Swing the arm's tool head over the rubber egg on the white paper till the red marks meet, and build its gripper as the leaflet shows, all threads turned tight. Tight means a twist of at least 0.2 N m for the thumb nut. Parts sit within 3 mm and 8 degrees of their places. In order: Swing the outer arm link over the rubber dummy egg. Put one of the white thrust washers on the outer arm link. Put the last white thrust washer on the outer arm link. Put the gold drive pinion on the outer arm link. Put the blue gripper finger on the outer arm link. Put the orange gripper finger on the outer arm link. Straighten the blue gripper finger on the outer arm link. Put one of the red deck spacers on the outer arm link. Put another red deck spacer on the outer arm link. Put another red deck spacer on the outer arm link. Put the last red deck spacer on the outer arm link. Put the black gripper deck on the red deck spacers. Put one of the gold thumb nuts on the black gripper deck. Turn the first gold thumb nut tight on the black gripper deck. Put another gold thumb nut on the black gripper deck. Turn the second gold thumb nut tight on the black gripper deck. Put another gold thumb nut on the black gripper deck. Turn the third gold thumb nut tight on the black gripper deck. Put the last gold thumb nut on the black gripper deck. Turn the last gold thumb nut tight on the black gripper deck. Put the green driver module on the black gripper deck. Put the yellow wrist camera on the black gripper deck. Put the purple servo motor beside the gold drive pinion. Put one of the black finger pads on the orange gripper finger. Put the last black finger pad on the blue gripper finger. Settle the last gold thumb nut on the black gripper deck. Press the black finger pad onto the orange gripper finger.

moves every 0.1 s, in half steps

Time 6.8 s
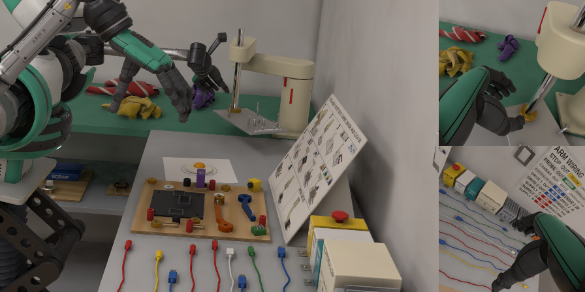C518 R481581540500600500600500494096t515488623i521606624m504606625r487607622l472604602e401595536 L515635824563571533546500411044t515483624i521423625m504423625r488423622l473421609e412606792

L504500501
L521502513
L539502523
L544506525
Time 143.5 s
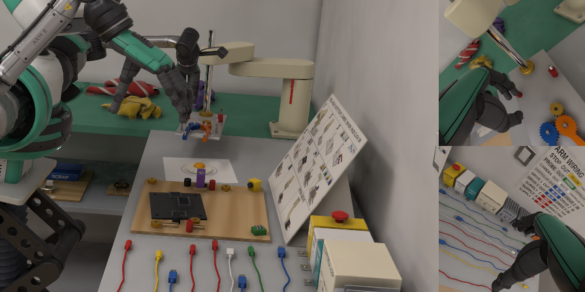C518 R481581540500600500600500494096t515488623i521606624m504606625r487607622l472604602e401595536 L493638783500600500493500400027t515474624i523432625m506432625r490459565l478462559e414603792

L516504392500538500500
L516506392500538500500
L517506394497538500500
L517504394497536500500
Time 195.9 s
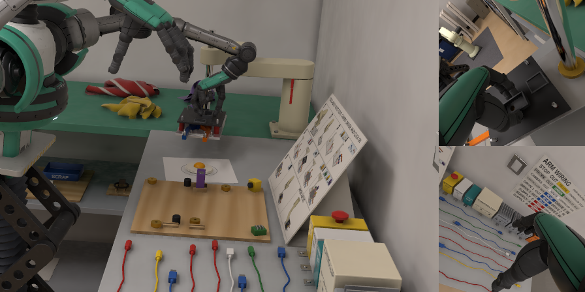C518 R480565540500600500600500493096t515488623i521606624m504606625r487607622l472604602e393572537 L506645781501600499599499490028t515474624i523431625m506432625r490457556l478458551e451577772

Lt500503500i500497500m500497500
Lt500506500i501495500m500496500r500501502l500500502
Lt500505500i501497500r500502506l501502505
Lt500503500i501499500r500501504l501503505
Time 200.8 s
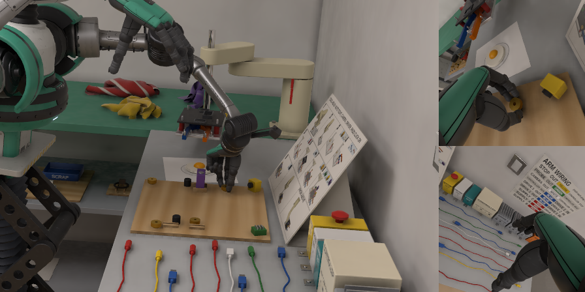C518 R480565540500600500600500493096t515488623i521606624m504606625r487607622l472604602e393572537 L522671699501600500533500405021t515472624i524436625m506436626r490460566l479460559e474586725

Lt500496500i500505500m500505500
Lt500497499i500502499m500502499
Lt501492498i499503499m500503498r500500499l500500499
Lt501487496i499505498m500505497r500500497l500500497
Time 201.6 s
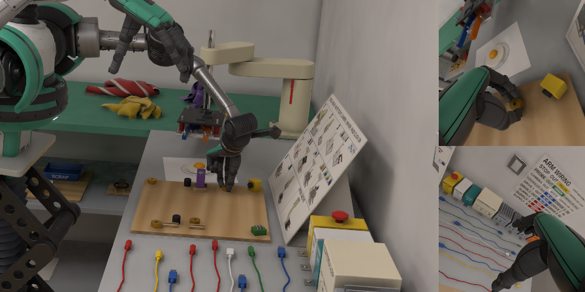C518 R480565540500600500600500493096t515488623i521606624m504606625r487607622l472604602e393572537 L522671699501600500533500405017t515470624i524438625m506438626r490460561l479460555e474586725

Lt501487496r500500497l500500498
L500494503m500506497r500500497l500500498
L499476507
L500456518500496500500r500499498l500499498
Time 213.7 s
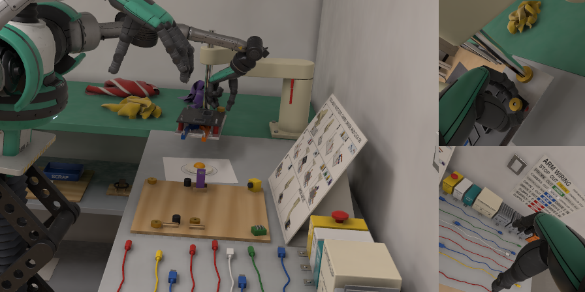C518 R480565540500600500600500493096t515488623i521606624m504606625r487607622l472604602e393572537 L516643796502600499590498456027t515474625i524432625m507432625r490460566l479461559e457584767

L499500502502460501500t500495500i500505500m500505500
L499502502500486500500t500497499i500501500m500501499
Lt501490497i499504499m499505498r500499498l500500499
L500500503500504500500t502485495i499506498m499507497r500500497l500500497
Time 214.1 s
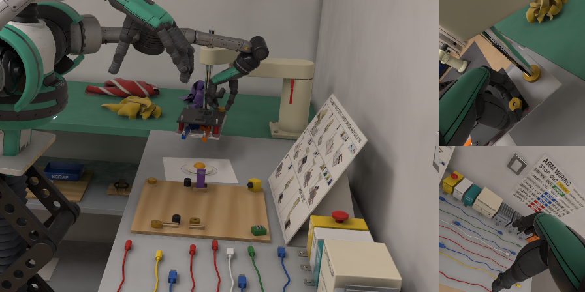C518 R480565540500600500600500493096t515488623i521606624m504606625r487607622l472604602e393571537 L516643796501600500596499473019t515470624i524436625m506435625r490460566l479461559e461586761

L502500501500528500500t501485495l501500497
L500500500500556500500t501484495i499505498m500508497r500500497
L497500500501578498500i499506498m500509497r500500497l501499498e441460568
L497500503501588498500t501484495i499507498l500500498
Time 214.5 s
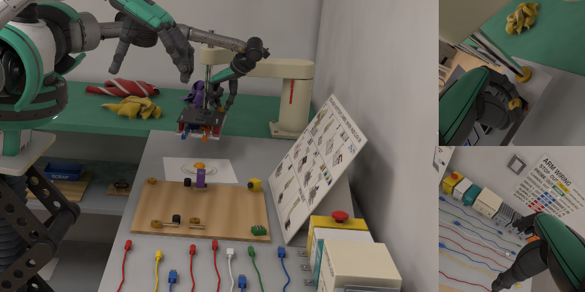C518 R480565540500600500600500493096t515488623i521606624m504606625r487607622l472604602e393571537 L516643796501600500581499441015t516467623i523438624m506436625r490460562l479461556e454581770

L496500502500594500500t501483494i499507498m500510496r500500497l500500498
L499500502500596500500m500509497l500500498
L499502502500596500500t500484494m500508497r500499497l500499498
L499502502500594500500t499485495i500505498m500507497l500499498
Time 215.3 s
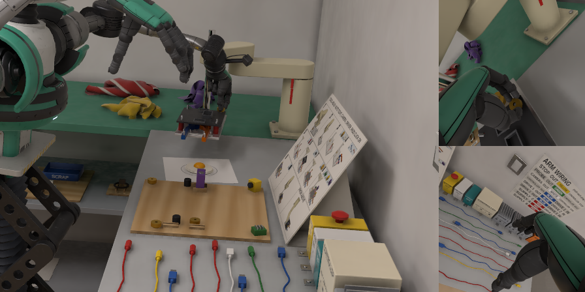C518 R480565540500600500600500493096t515488623i521606624m504606625r487607622l472604602e393572537 L516643796501600500474500403016t517469624i523438624m506437625r490459557l478459552e426583788

L499498504500502500500i499499500m500499500
L500498503500492500500t499501500i500498500m500498500
L500498503500470500500t499501500i500497500m500497500
L500498503500444500500t499504500i500495500m500495500r500500501l500501501
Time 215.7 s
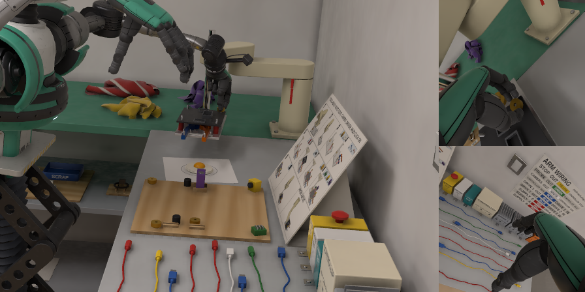C518 R480565540500600500600500493096t515488623i521606624m504606625r487607622l472604602e393572537 L516643796501600500482500402021t517472624i523436625m506435625r490459559l478459553e427582788

L502498501500422500500t499505500i500495501m500495500r500501504l500500502
L503500500500410500500t498505500i501496501l500500502e579482457
L501500498500406500500t499503500r500500504l500500502
L500498500499404502500i501498500r500499503
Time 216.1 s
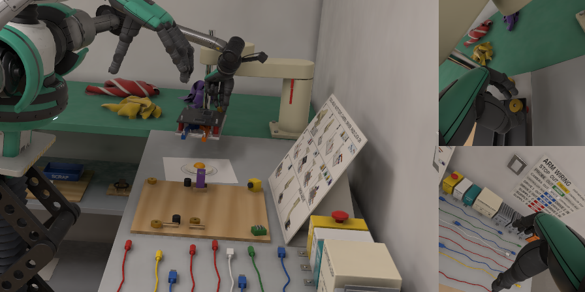C518 R480565540500600500600500493096t515488623i521606624m504606625r487607622l472604602e393572537 L516643796502600500542499409032t515477624i523431626m506430625r490460563l478460555e442579779

L500498500499404502500r500500502l500500502
L500500500500406500500r500500502
L500500500500416500500l500500502
L499498502500432500500l501501503
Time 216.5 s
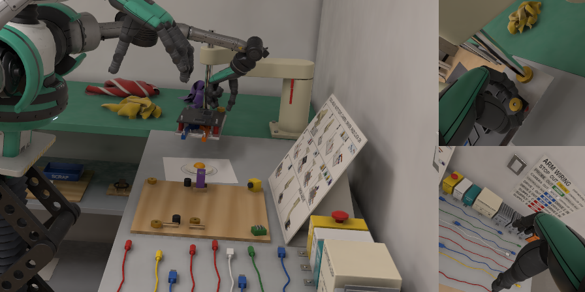C518 R480565540500600500600500493096t515488623i521606624m504606625r487607622l472604602e393572537 L516643796501600500590499456033t515477624i524429625m506430625r491460565l478460557e457583767

L499498502500460500500
hold
L499500502500498500500
hold
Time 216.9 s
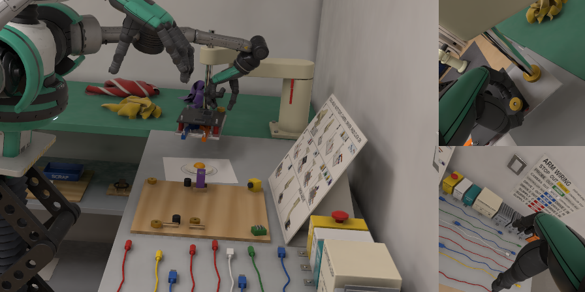C518 R480565540500600500600500493096t515488623i521606624m504606625r487607622l472604602e393572537 L516643796501600500596499473033t515477624i524429625m506430625r491460566l479461560e461586761

hold
L500500503t500498500i500503500m500502500
L502502504t500495500i500505500m500505500
Li500505500
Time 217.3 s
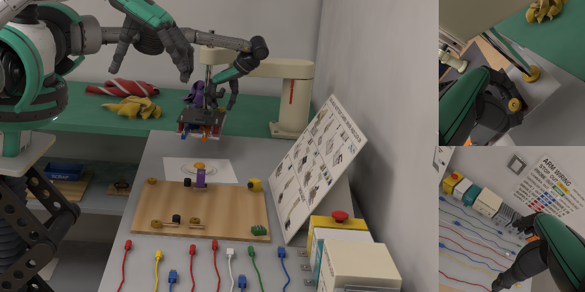C518 R480565540500600500600500493096t515488623i521606624m504606625r487607622l472604602e393572537 L516643796501600500596499473027t515474624i524433625m506433625r491460566l479461560e462586761

Lt500496500i500505500m500505500
Lt500496500i500504500m500504500
L500500500500504500500m500499500
L500500500500528500500m500501499
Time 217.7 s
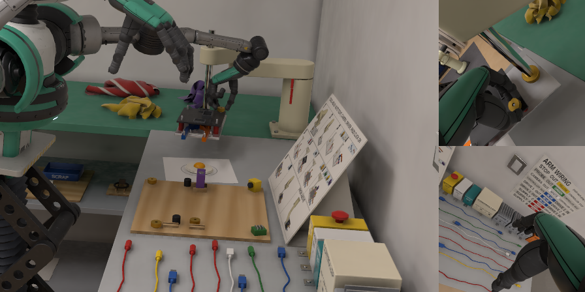C518 R480565540500600500600500493096t515488623i521606624m504606625r487607622l472604602e393572537 L516643796501600500595499470019t515470624i524437625m506434625r491460566l479461560e461586761

L500500500500556500500t500493498i499503499m500505498r499500498l500500498
L499500502500578500500t501489496i499505498m500507497r500500497
L497500500500588500500t501488496i499505498m500507498l501500497
L497498500500594500500t500486496m500507498r500500497e429476561
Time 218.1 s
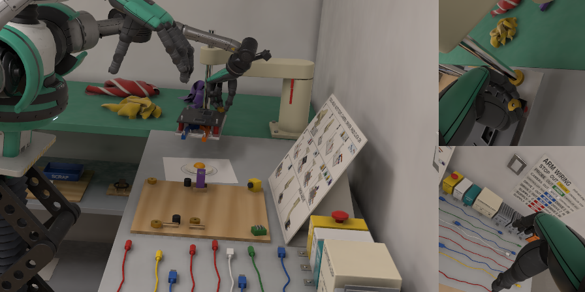C518 R480565540500600500600500493096t515488623i521606624m504606625r487607622l472604602e393572537 L516643796501600500563499422016t517469624i523440624m506436625r490460563l479461557e450581773

L497498500500596500500t500484494i499505498m500508497r500500497l501499497
L497500500500596500500t499483495
L497500500501594498500i499505499m499509497r500500497l500500498
L497498503501584498500t498484495l500500498
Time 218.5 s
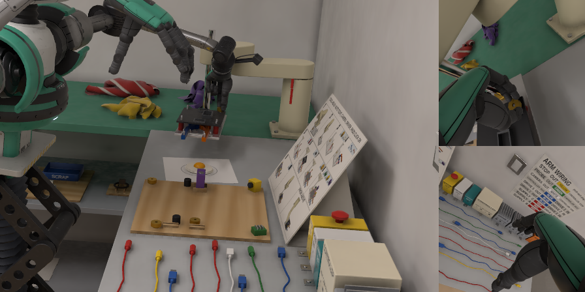C518 R480565540500600500600500493096t515488623i521606624m504606625r487607622l472604602e393572537 L517643796501600500499500400015t518468624i523441624m506437625r491460560l479460554e434580784

L497500503500570500500t498488497i500503500m500507498
L497500503500544500500t499496499i500501499m501502499r500500501l500499500
L497500503500518500500t500501500i500499500m501499500l500500501
L499498504500502500500i500498499m500498499
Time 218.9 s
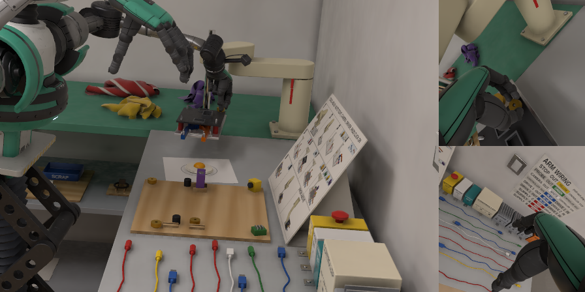C518 R480565540500600500600500493096t515488623i521606624m504606625r487607622l472604602e393572537 L516643796501600499472500404017t518470624i524440624m507436625r491460560l479460554e425583789

L499496504500492500500t499502500i500498500
L499496504500468500500i500497500m500497500
L499498502500442500500t499504499i500495500m500495500r500500501l501500501e551480475
L500500500500422500500t498505500i500493501r500500503l500500502
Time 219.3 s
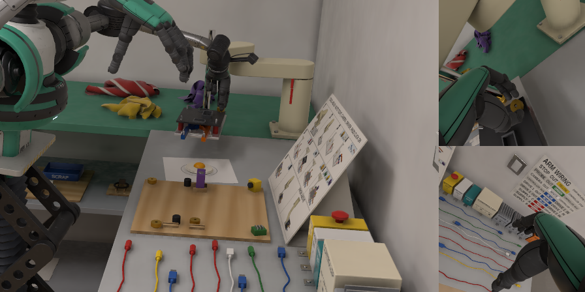C518 R480564540500600500600500493096t515488623i521606624m504606625r487607622l472604602e393572537 L516642796502600499501499400025t517474624i524436624m506432625r491460561l479460555e430581786

L502500501500410500500t497505500i500494501m500497500r500499503l500500503
L502502501499406502500t498503501i500496501r499499503
L500500500499404502500t499501500i500498500r500500502l500500502
L500498500499404502500r500500502
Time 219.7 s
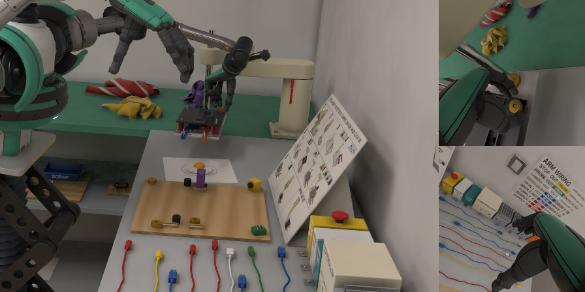C518 R480565540500600500600500493096t515488623i521606624m504606625r487607622l472604602e393572537 L516643797502600499565499424032t515477624i524431625m506430625r490460564l478460558e446580777

L500498500500408500500t500496500i500502500m500502500r500500502l500501502
L500500500500418500500t500495500i500503500m500504500
L500500500499432502500i500503500
L500500500499458502500t500496500i500504500m500504500
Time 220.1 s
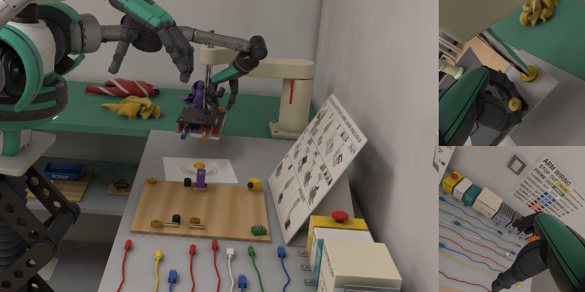C518 R480565540500600500600500493096t515488623i521606624m504606625r487607622l472604602e393572537 L516643796501600499595499470025t515473624i524433625m506433625r490460566l478461560e460585763

L499502502t500496500m500504500
Li500504500m500499500
L500502503501504498500i500499500m500501500
L500500503501526498500t500490497i499503499m500504498r500500498l501500498
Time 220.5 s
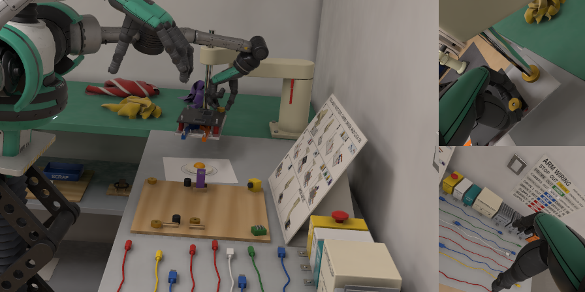C518 R480565540500600500600500493096t515488623i521606624m504606625r487607622l472604602e393572537 L516643796501600500595498470021t515470624i524436625m506434625r490460566l478461560e461586761

L499500502502552501500m500506498r500500497
L499500502502574501500l501499497e442464561
L499500502500588500500t500489497i500503499m500507498r500500497
L497500500500594500500t500488496i500504499m499507498r500500497l501500498
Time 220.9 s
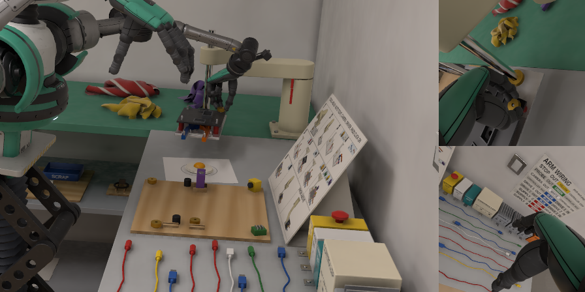C518 R480565540500600500600500493096t515488623i521606624m504606625r487607622l472604602e393572537 L517643796501600500564499423015t518468624i523439624m506436624r490460562l479460556e451580773

L497498500500596500500t499485495i500504499m499507498l500500498
L496500502500596500500t498484494i499504499m500507497r500500497l500500498
L496500502500594500500t497481493i499507498m500510496l500500498
L496500502500586500500t496483494i499506498r500499497l500499498
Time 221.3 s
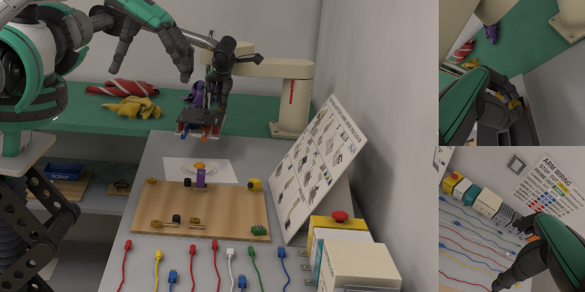C518 R480565540500600500600500493096t515488623i521606624m504606625r487607622l472604602e393572537 L517643796501600500501500400009t519464622i523442624m506437624r490460559l479460554e435580784

L497502503500574500500t497488496i500505498m500507497r500500498
L496504505502546501500t499498499i500499500m500503499r499500500l501500500
L496504505502520501500t500503501i500497501m500499500r500500502l500501501
L498504506500504500500t500505501i500496501m500498500
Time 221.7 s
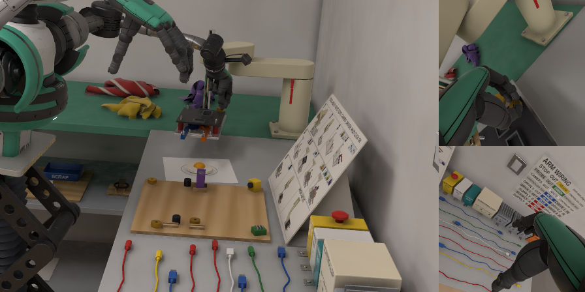C518 R480565540500600500600500493096t515488623i521606624m504606625r487607622l472604602e393572537 L516642796501600500472500404010t520464622i523442623m506437624r490460559l479460554e425583788

L499502504500494500500t499505501i500495501m500497500r500500501l500500501
L499502504500470500500t499506501i500495501m500497500
L499502504500444500500t498508501i500494501m500496500r500500501
L500502503500424500500t496510502i501494501m500496501r500500502l500500502
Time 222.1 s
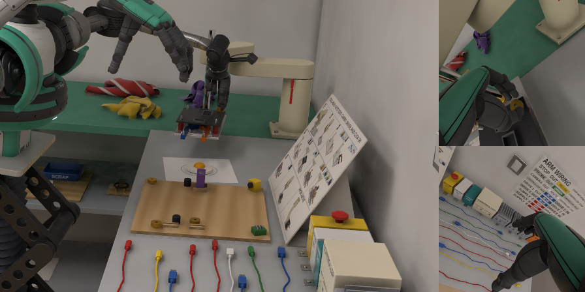C518 R480564540500600500600500493096t515488623i521606624m504606625r487607622l472604602e393572537 L516643796502600500499500400022t519471623i523435625m506433624r490460560l479460554e430581787

L502500501499412502500t495510501i501494501m500496501r500499503
L502500501499406502500t496507501r500499503
L502498501500404500500t498502500r500500503l500500502
L500498500500404500500t500499500i500499500
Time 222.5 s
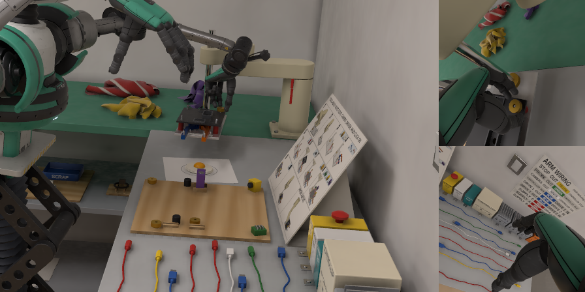C518 R480565540500600500600500493096t515488623i521606624m504606625r487607622l472604602e393572537 L516643797502600500563499422033t515478624i524431625m506430625r490459564l478460557e446581777

L500498500499406502500i500499500r500500502l500500502
L500500500499416502500r500500502
L502500501500430500500
L499498502500456500500l501500501
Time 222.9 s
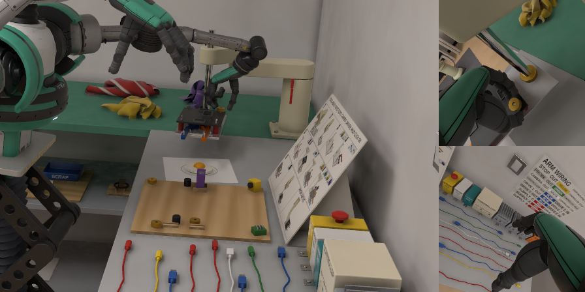C518 R480565540500600500600500493096t515488623i521606624m504606625r487607622l472604602e393572537 L516643796501600499595498469032t515477624i524430625m506430625r490459566l478460558e459585764

L499498502500482500500
hold
Ll500501501
Lt500499500i500501500m500502500
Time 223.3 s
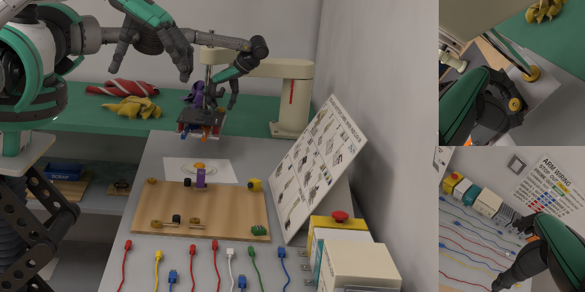C518 R480565540500600500600500493096t515488623i521606624m504606625r487607622l472604602e393572537 L516643796502600499596498473032t515477624i524430625m506430625r490459566l479461560e461587761

L499502502t500495500i500505500m500505500
L497504500
Lt500496500i500505500m500505500
Lt500496500i500504500m500504500
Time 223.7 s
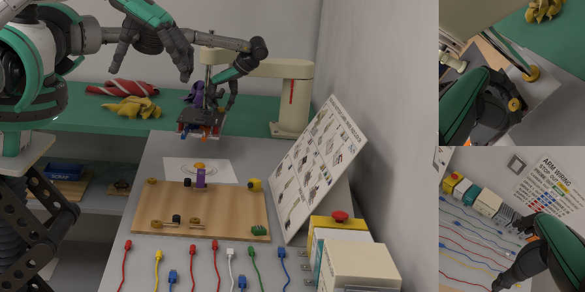C518 R480565540500600500600500493096t515488623i521606624m504606625r487607622l472604602e393572537 L516643796501600499596498472022t515472624i524435625m506435625r490459566l479461560e461587762

L499500502t500499500i500501500m500501500
L499500502500502500500t500491498i499504499m500504498r500500498l500500498
L500500500502522501500t501488496i499504498m500505497r500500497l501500497
L500500500502550501500t501490497m500504498
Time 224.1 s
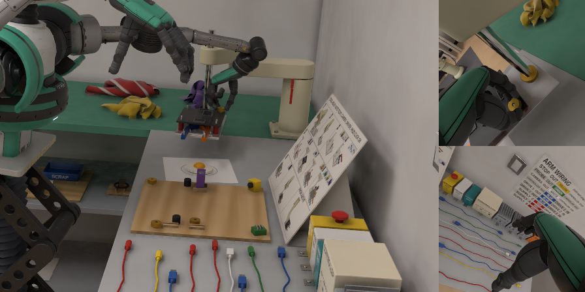C518 R481565540500600500600500493096t515488623i521606624m504606625r487607622l472604602e393572537 L516643796501600500592499462017t516469624i523438624m506436625r490459564l479461558e459586764

L499498502500574500500t500490497i500504499m500506498r500500497l501499497
L496498502500588500500t500488497i500505499m500508498r500500497
L496498502500594500500t500484495i499506499m500509497l500500498
L497500500500594500500t500482494r500500497l500500498e429484555
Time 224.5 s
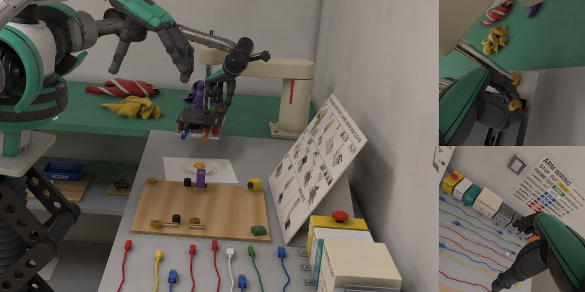C518 R480565540500600500600500493096t515488623i521606624m504606625r487607622l472604602e393572537 L516643796501600500551499414016t517470624i523441624m506438625r491459561l479461555e446581777

L497500500500596500500t499481494i499505499m500509497l500500498
L496500502500596500500r499500497l500499498
L496500502500586500500t498484496i500504499m500508497r499499497l500499498
L496500502500574500500t498488497i499503499m500506498r500500498
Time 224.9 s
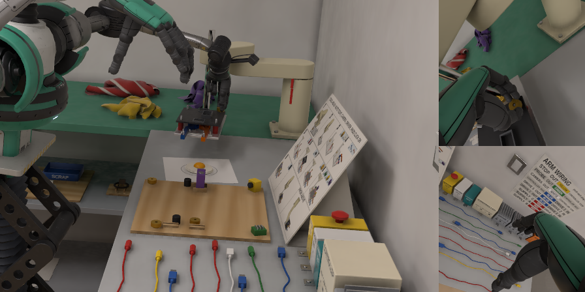C518 R480565540500600500600500493096t515488623i521606624m504606625r487607622l472604602e393572537 L516643796501600499488500401015t517469624i524440625m506437626r490459558l479459552e431582786

L497500503501550498500t499495499i500501500m500503499r501500500l501500500
L496500505501522498500t500501500i499500500m500500499r501500502l500501501
Li500499500m500499500r500500502
L499498504500496500500t499501500i500499500m500498500
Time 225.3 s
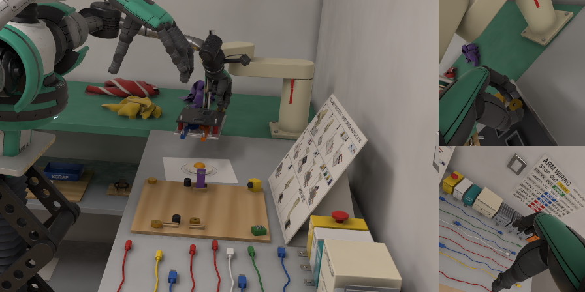C518 R480565540500600500600500493096t515488623i521606624m504606625r487607622l472604602e393572537 L516643796502600500472500404019t518471624i524438625m506436626r491459559l478460553e424584789

L499496504499474502500t499502500i500498500m500498500
L499498504499448502500t499504500i500495500m500495500l501500501
L500500503500426500500t498505499i500493500m500494500r500500502l501501502
L502500501500412500500t497505499i500493500r500502503l501501503e579482460
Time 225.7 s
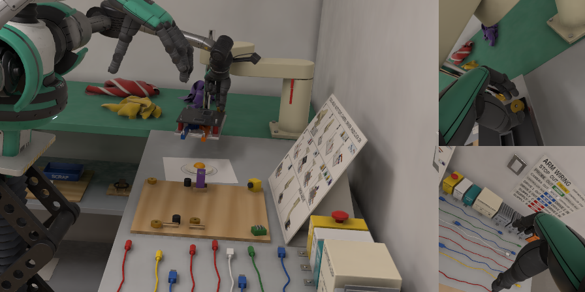C518 R480565540500600500600500493096t515488623i521606624m504606625r487607622l472604602e393572537 L516643797502600499513499401030t517476624i524433625m506431626r491460560l479461555e432582785

L501498498499406502500r500502503l500501503
L501496498499404502500t499500500r500500502
L500500500500404503500r500500502l500500502
L500500500502406501500i500501500m500503499r499499503l500499503
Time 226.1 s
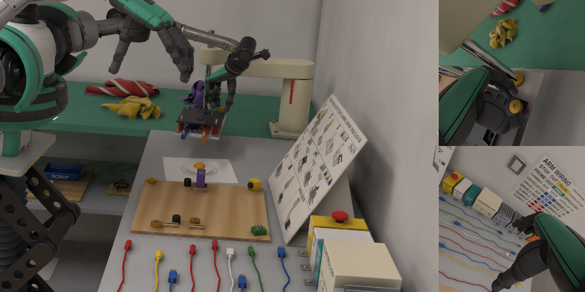C518 R480565540500600500600500493096t515488623i521606624m504606625r487607622l472604602e393572537 L516643797501600500574499433033t515478624i524430625m506429626r491461564l479462557e449581775

L500500500500414500500t500496500i500504500m500506499
L500500500500426500500
L500500500500452500500t500496500i500504500m500504500
L499502502t500497500i500504500m500504500
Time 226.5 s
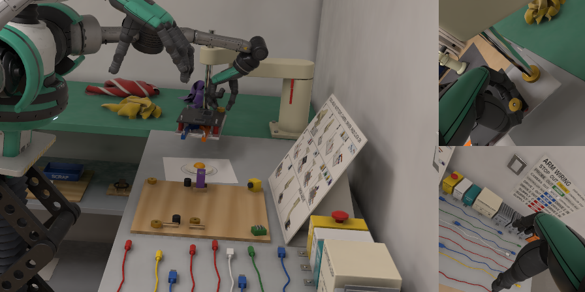C518 R480565540500600500600500493096t515488623i521606624m504606625r487607622l472604602e393572537 L516643796501600500596499472024t516474624i524434625m506435625r490460566l478461560e460586762

Lt499497500i500504500m500499500
L499500502500502500500t499497500m500499500
L500500503500524500500t500501500i500499500m500500501
L502500501500550500500t501491498i499503499m500506499r500500499l500500499
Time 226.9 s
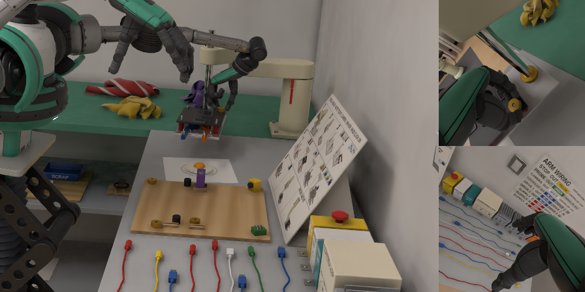C518 R480565540500600500600500493096t515488623i521606624m504606625r487607622l472604602e393572537 L516643797501600500592499461022t515472624i524437625m506435626r490460566l478461560e459586764

L499498502500574500500t502481494i499509497m499511496r500500497l501500497
L498498499500588500500t503473490i498513496m499514494
L497498500500594500500t501477492i499509497m499512495r500500497
L497498500500594500500t498479493r500500497l501500498e425484557
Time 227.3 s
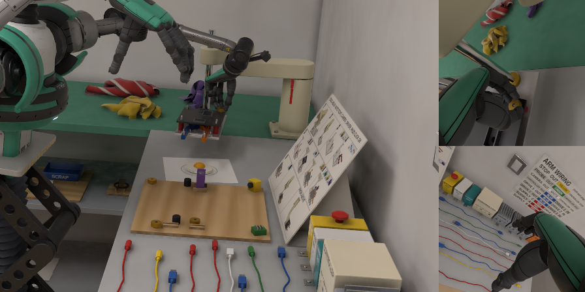C518 R480565540500600500600500493096t515488623i521606624m504606625r487607622l472604602e393572537 L516643796501600500551499414013t519468623i523441624m505439625r490460562l479461557e447581776

L496500502500596500500t496482494i499507498m500509496l501500498
L496500502500596500500t495485495i499506498m501507497r500500497l500500498
L496500502500586500500t494489496i499504499m501506498r500499497l500500498
L496500502501574498500t495492497i500503499m501504498r500500498
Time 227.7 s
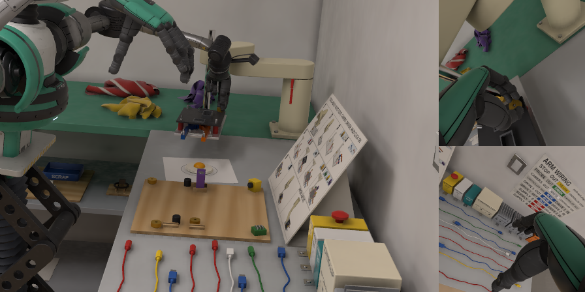C518 R480565540500600500600500493096t515488623i521606624m504606625r487607622l472604602e393572537 L516643796501600499488499401014t518468624i523441624m506438625r490460559l479461554e431582786

L496500502503548500500t498496499i500501500m500502499r500500501l501500500
L495502503502522501500t501500500i500499500m499500500l500500501
L496500505t501501500m499500500
L497498503500496500500t500501500i500499500m499499500l500500501
